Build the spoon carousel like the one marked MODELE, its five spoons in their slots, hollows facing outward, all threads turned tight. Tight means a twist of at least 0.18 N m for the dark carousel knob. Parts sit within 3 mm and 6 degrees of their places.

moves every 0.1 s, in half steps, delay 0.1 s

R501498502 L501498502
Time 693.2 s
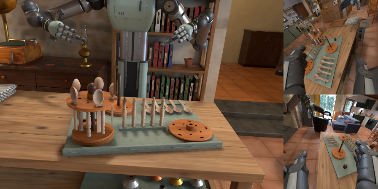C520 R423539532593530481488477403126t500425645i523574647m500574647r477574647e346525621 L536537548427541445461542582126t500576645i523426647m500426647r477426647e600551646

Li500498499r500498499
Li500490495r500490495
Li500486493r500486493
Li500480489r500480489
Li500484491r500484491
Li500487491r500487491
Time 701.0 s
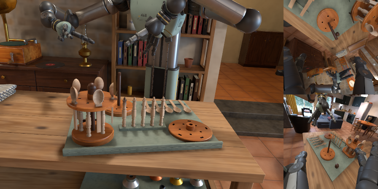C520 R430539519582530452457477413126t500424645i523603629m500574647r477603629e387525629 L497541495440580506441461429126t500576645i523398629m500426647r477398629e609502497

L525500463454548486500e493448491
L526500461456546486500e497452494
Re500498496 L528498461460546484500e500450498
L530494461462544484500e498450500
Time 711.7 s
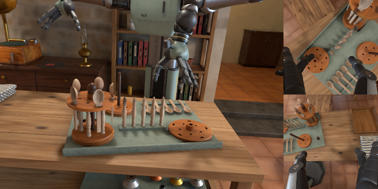C520 R406527527501582443400500498126t500424645i523603629m500574647r477603629e380483636 L526566452476593471425501566089t500557646i523398629m500451647r477398629e609479497

L502518502t500492499m500511500
Lt500492500m500512500
Lt500491500m500512500
Lt500491500m500512500
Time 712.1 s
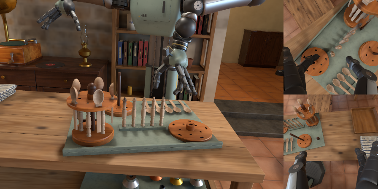C520 R406527527501582443400500498126t500424645i523603629m500574647r477603629e380483636 L526569452475593471426501567068t500549645i523398629m500464647r477398629e609480497

Lt500491500m500512500
Lt500491500m500506500
Lt500490500m500506500
Lt500489500
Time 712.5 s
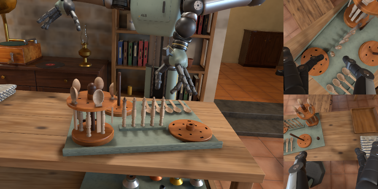C520 R406527527501582443400500498126t500424645i523603629m500574647r477603629e380483636 L526569452475593471426501567046t500539645i523398629m500475647r477398629e609480497

Lt500488500
Lt500488500
Lt500494499m500510497
Lt500499500m500500499
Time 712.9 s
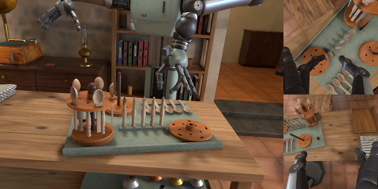C520 R406527527501582443400500498126t500424645i523603629m500574647r477603629e380483636 L526569452475593471426501567032t500528645i523398629m500478647r477398629e609480497

Lt500498500m500499500
L500500500t500497500
L498510498500500502500
L493524495500498502500e485504493
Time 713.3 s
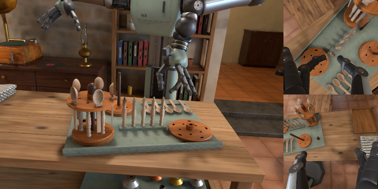C520 R406527527501582443400500498126t500424645i523603629m500574647r477603629e380483636 L525570451475592471426500567029t500525645i523398629m500479646r477398629e609481497

L496530496e487510493
L498528498e491514495
L500526500e494512497
L500522502
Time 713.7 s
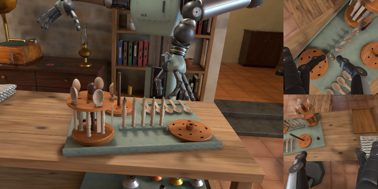C520 R406527527501582443400500498126t500424645i523603629m500574647r477603629e380483636 L524576450475592471425500566028t500524645i523398629m500479646r477398629e607483496

L502514504
hold
hold
Lt500499500m500501500
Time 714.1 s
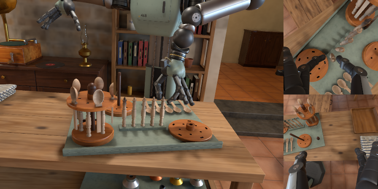C520 R406527527501582443400500498126t500424645i523603629m500574647r477603629e380483636 L524579451475592471425500566027t500524645i523398629m500479646r477398629e607484495

Lt500495500m500505500
hold
Lt500495500m500505500
Lt500495500m500505500
Lt500495500m500505500
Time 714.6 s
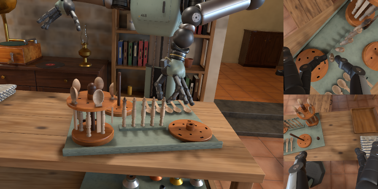C520 R406527527501582443400500498126t500424645i523603629m500574647r477603629e380483636 L524579451475592471425500566017t500519645i523398629m500484646r477398629e607484495

Lt500495500m500505500
Lt500495500m500505500
Lt500498500m500502500
Lt500497499m500505498
L502496502t500496498i500504503m500508496r500504503
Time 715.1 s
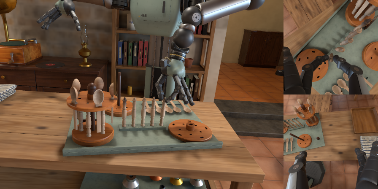C520 R406527527501582443400500498126t500424645i523603629m500574647r477603629e380483636 L524579451475592471425500566010t500515645i523398629m500487647r477398629e607484495

L502472502i500506505r500506505
L502442502t500495498i500507505m500508497r500507505
L502414502t500496499i500506505m500505499r500506505
L502400502t500502501i500495496m500495503r500495496
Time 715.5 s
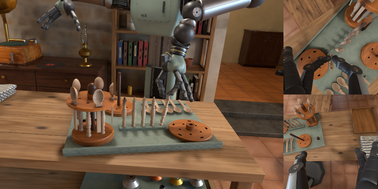C520 R406527527501582443400500498126t500424645i523603629m500574647r477603629e380483636 L524570451475592471425500566000t500511644i523404634m500495644r477404634e609479497

L502430502t500499501i500493494m500497503r500493494
L500474502t500498501m500500502
Lt500497501m500503501
Lt500496500m500504500
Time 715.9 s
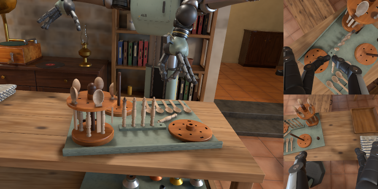C520 R406527527501582443400500498126t500424645i523603629m500574647r477603629e380483636 L524559451475592471425500566000t500510645i523401632m500493647r477401632e609476497

Lt500496500
Lt500497499i500497497m500506498r500497497
Lt500497498i500499499r500499499
L502498502500496502500m500506497
